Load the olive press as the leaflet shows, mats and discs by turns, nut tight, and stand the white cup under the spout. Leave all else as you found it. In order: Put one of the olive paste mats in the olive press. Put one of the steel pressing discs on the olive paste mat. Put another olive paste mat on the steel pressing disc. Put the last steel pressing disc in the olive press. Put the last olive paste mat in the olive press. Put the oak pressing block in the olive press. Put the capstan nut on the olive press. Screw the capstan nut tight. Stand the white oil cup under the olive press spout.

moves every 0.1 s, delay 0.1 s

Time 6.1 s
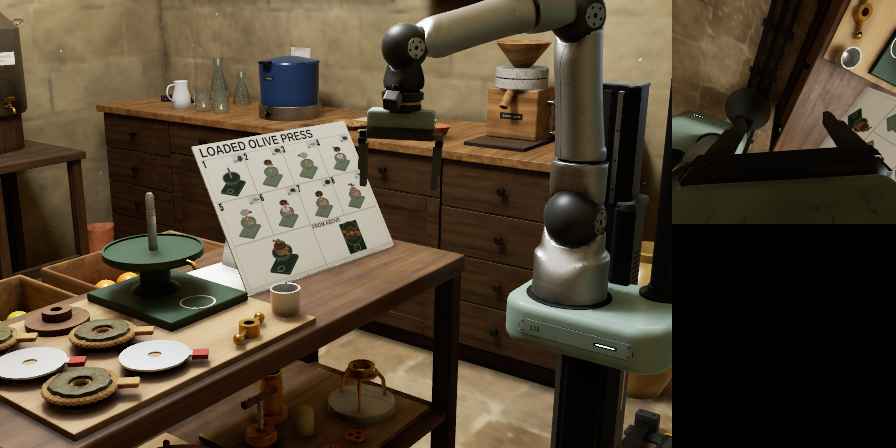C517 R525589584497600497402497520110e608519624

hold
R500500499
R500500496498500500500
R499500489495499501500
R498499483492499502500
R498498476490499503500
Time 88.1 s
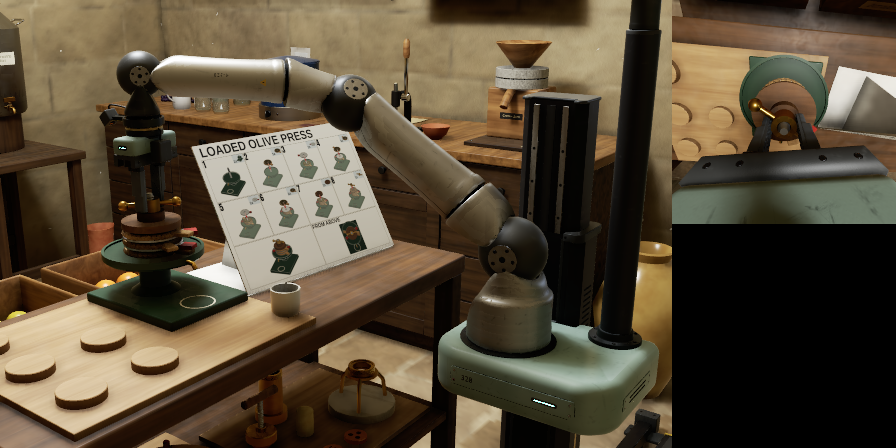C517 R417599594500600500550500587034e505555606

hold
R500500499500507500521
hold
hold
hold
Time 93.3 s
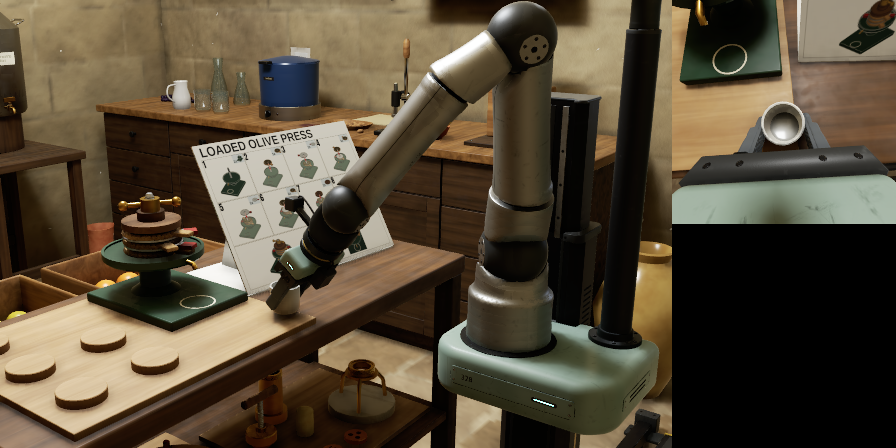C517 R475635575453580539564500577050e565524544

R495470499e515491531
R492475498e509496518
R486489494e493500504
R480500493e483503489
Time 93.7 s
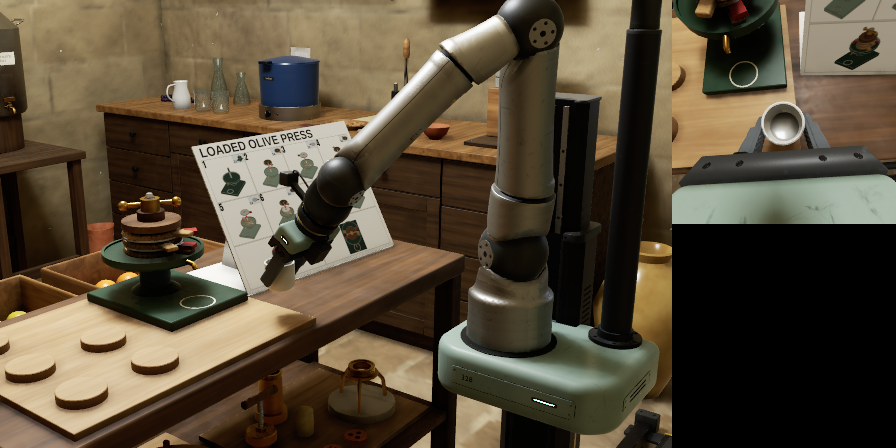C517 R472625574453580538563500577050e570521556

R478504493e481507478
R478505492e482509473
R472508490e476512471
R465511487
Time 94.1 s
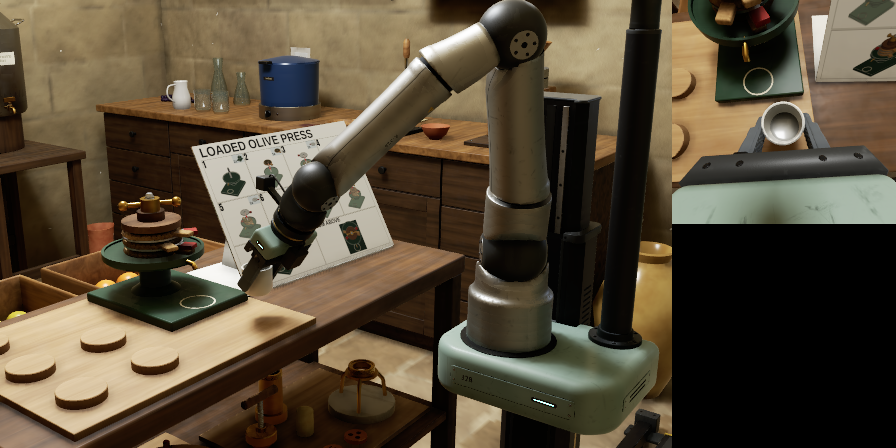C517 R462626571454580539564500577050e562523548

R470511489
R481507493
R491503496
hold
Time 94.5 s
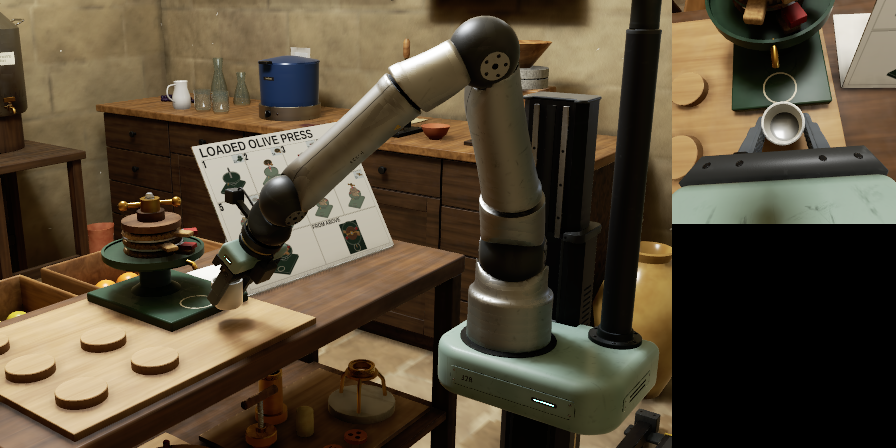C517 R451631567454580539564500577050e550529539

hold
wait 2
R500499499
R500499497 B500500498
R501500496500499500500 B500500496
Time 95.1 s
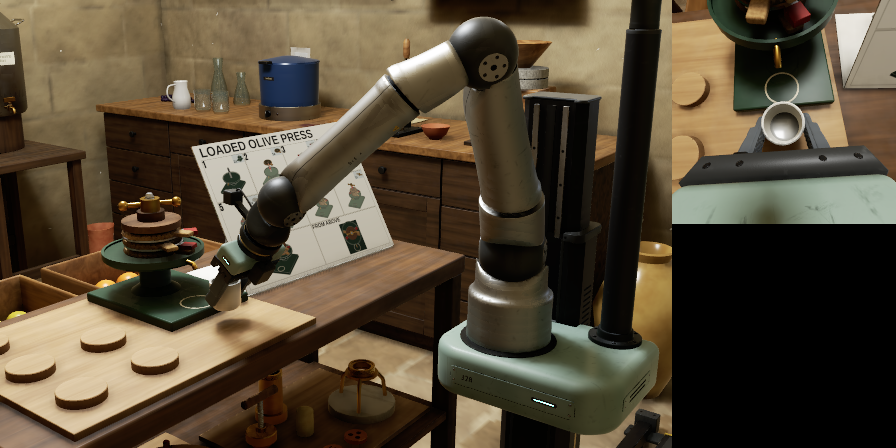C517 R450631567453580539564500577050e550529538

R501500495 B500500494
R501500493500498500500 B500500492
R501500491500498500500 B500500491
R502500490500498500500 B500500489
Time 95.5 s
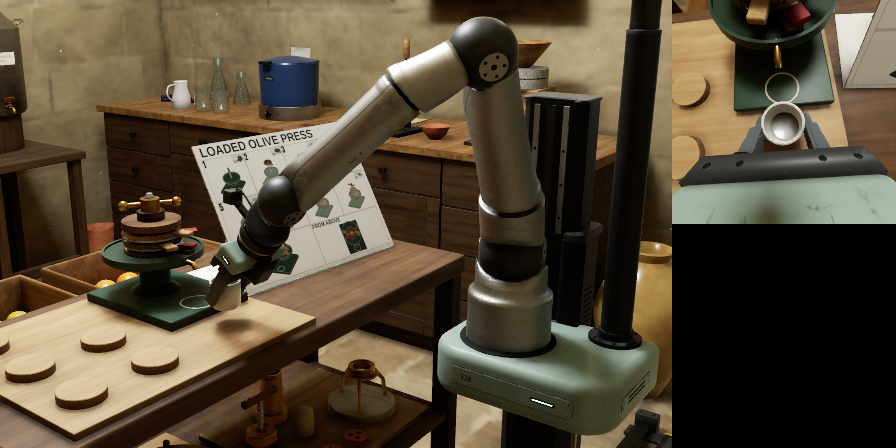C517 R450631567453580539564500577050e550529538

R502500489500498500500 B500500488
R502500488500497500500 B500500486
R502500487500496500500 B500500485
R502500486500497500500 B500500483
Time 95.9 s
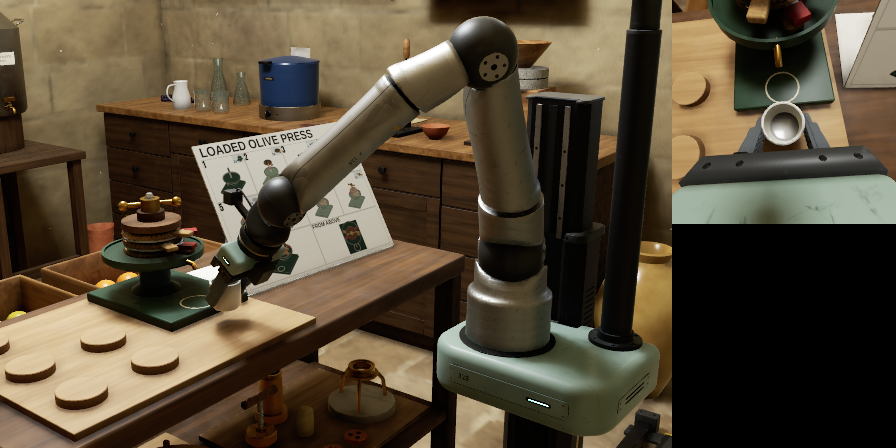C517 R451631567453580539564500577050e550529539

R502500484500497500500 B500500482
R503500483500496500500 B500500481
R503499482500496500500 B500500480
R503499481500496500500 B500500479
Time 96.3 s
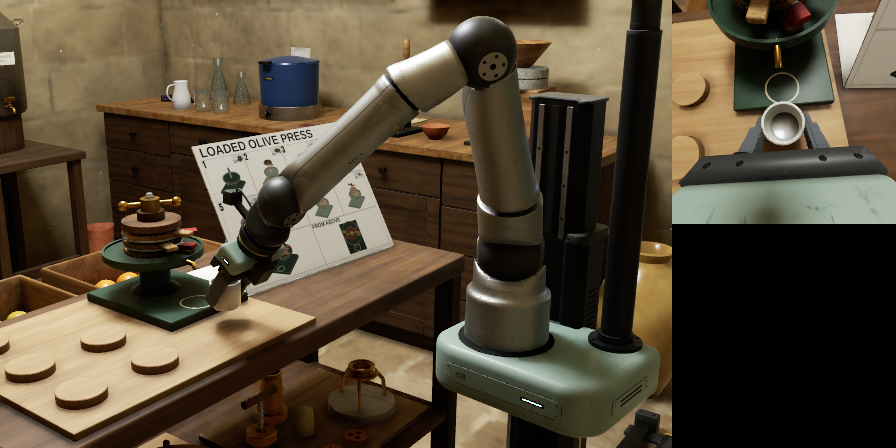C517 R450631567453580539564500577050e549529539

R503500481500495500500 B500500479
R503500481500495500500 B500500478
R503500480500496500500 B500500477
R503500479500496500500 B500500476
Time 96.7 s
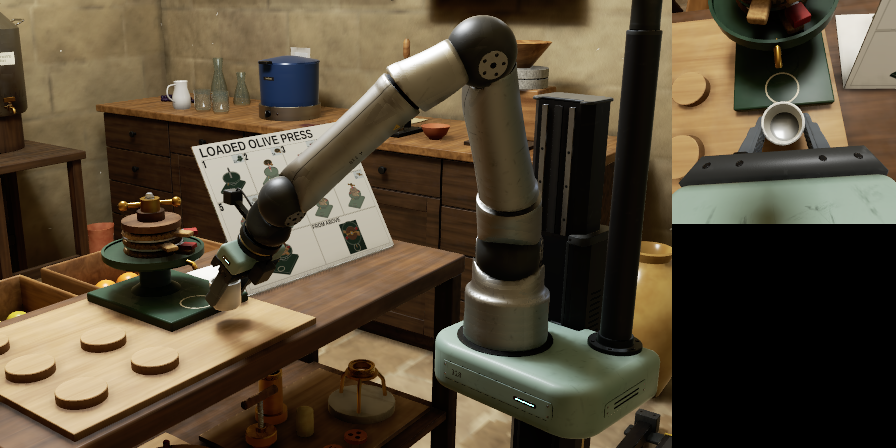C517 R450630567453580539563500577050e550529540

R504500479500495500500 B500500476
R504500479500495500500 B500500476
R503500479500495500500 B500500476
R503500479500495500500 B500500476
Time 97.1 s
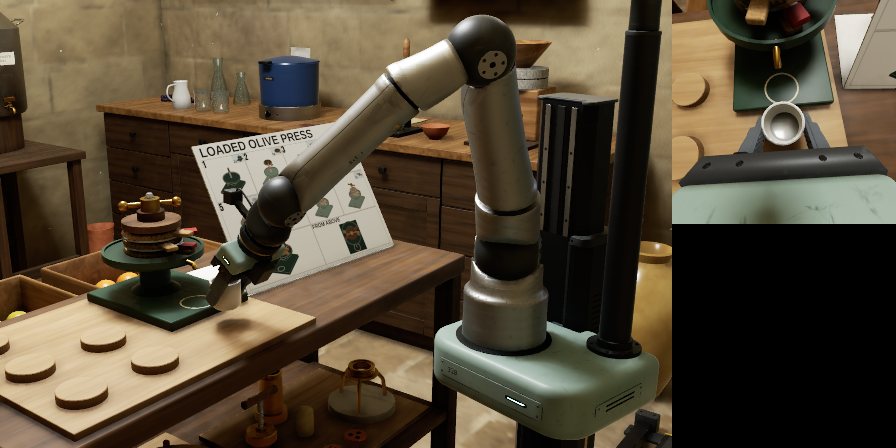C517 R450631567453579539564500577050e549529540

R504500479500496500500 B500500477
R504500480500496500500 B500500477
R503500480500495500500 B500500477
R503500481499495500500 B500500478
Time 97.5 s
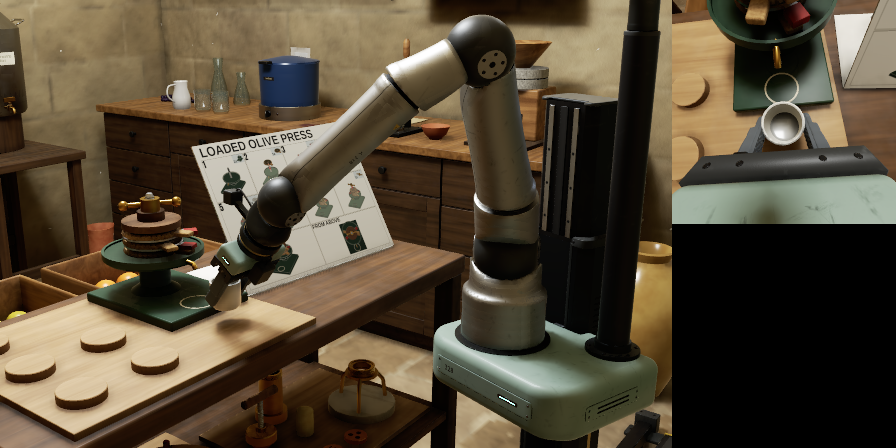C517 R450631567453579539564500577050e549528541

R503500481499496500500 B500500479
R503500482500496500500e504499501 B500500480
R503500483500496500500 B500500480
R503500485500497500500 B500500481
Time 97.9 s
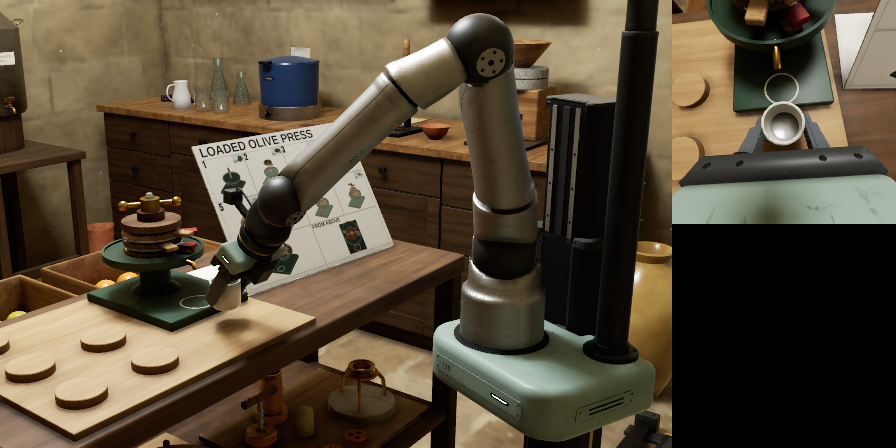C517 R450631567453580538564500577050e549528543

R502500485500497500500 B500500483
R502500486500497500500 B500500485
R502500487500497500500 B500500486
R502500488500497500500 B500500487
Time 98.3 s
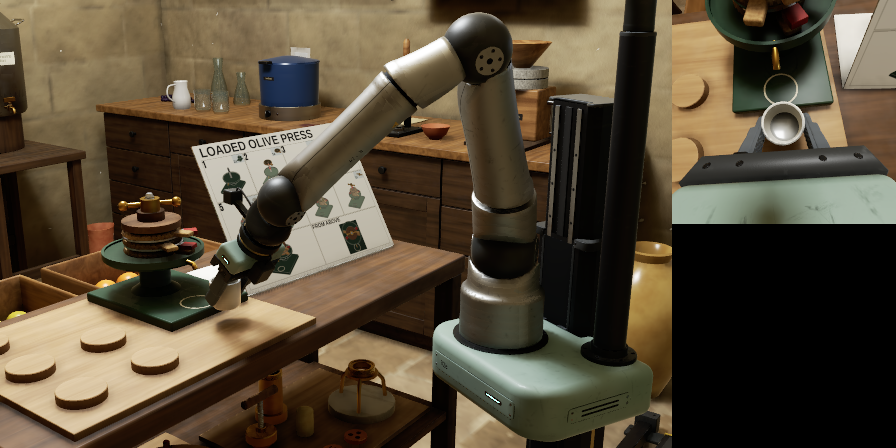C517 R450631568453580539564500577050e549528544

R501500490500498500500 B500500488
R501500492500498500500 B500500490
R501500493 B500500492
R501499494500499500500 B500500493
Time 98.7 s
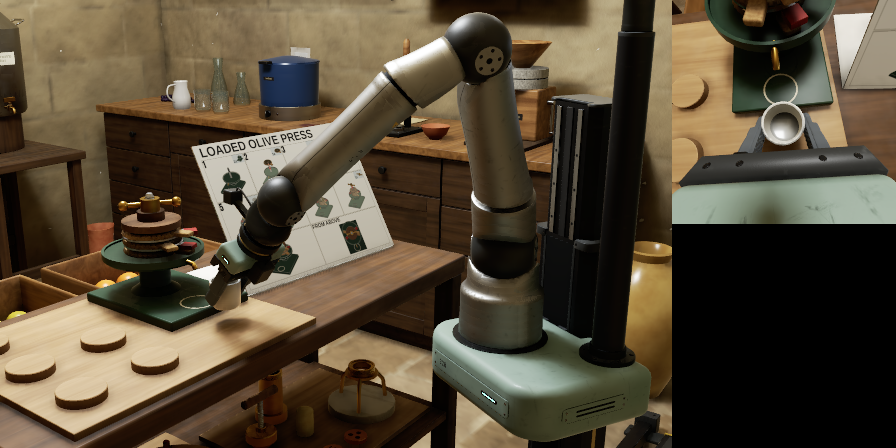C517 R450631568453580539564500577050e549528544

R500499496 B500500495
R500500498500499500500 B500500497
hold
R501500499
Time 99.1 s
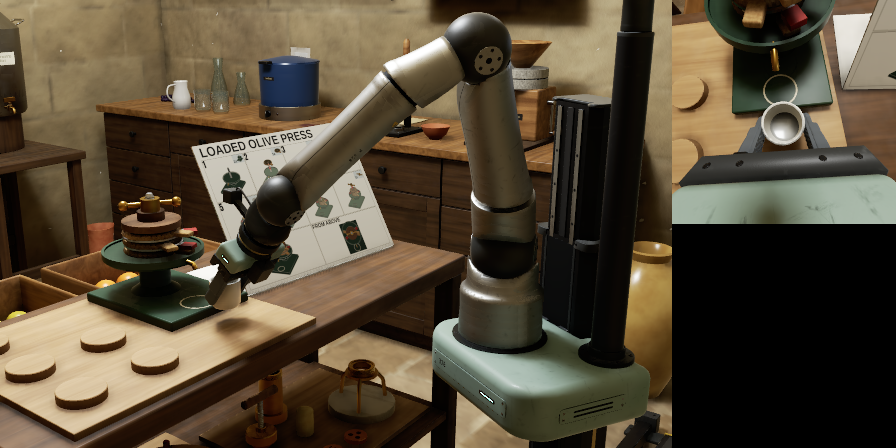C517 R450631568454580539564500577050e549528544

hold
R500500500
hold
hold
R496500503
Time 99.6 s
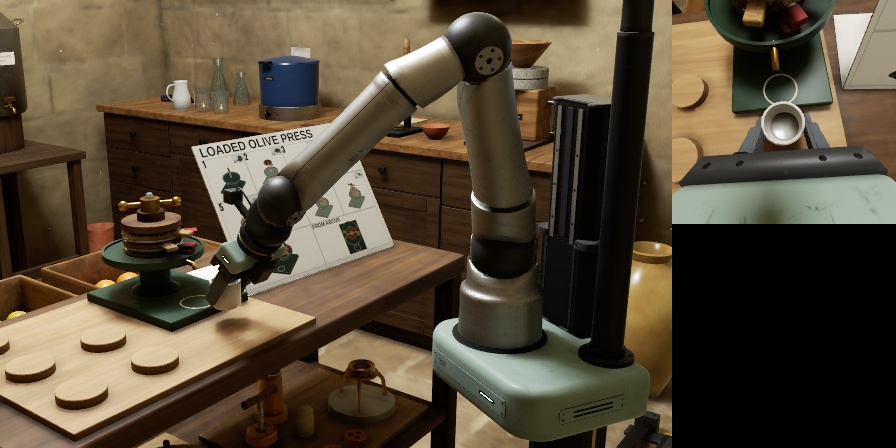C517 R450631568453580539564500577050e549528544

R492500506
R487501510
R483500512
R481500513
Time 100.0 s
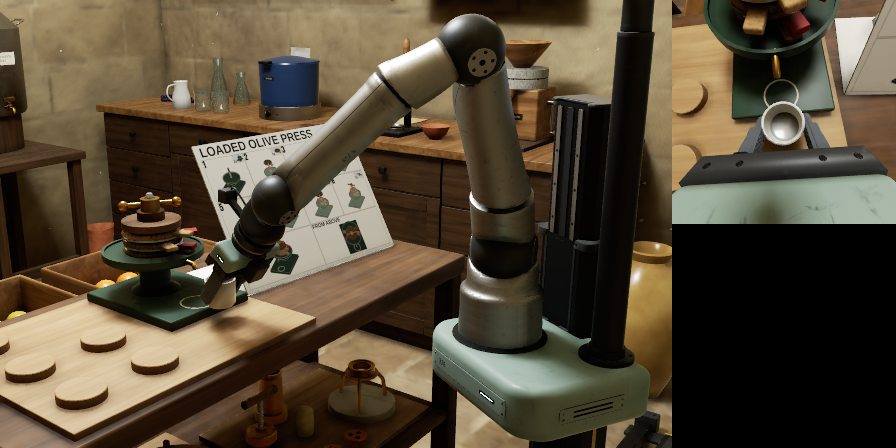C517 R447631570454580539564500577050e546529544

R482500513
R483501512
R485502510
R491503507
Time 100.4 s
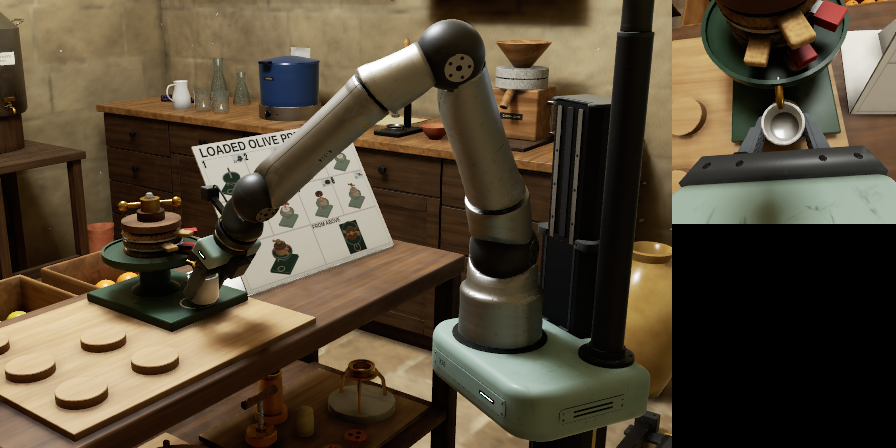C517 R439631576454580539564500577050e539530545

R497504503
R500503501
R500501500
hold
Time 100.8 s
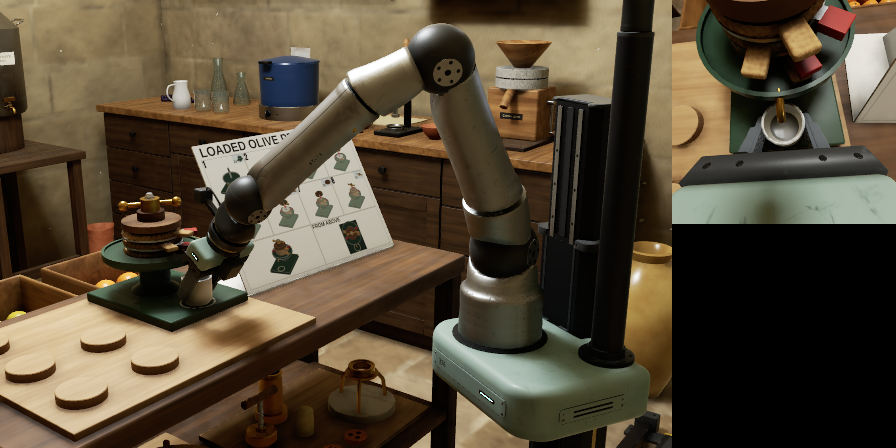C517 R437633578453580539564500577050e536532545

hold
R500500500500500500527
hold
hold
hold
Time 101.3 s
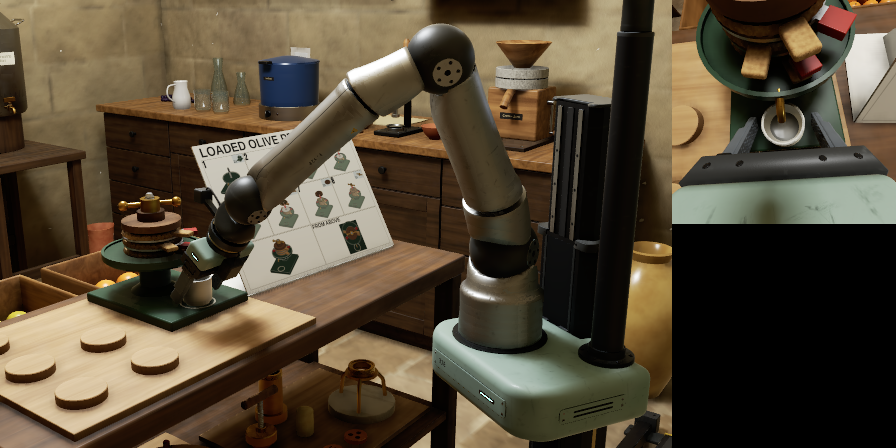C517 R437633578453580539564500577077e536532545

R501498499
R504493497
R510485493
R516476488
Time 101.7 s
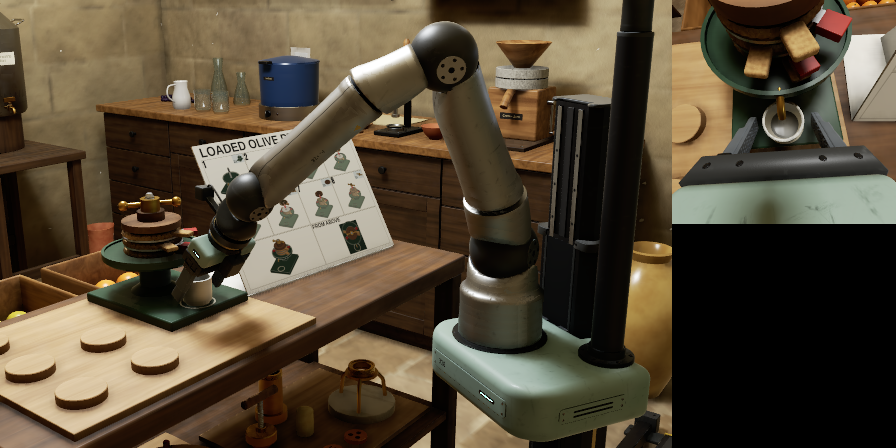C517 R438630577453580539564500577077e537531546

R521469483500500500534
R526466480
R528468479e532484531
R526471480e525487535
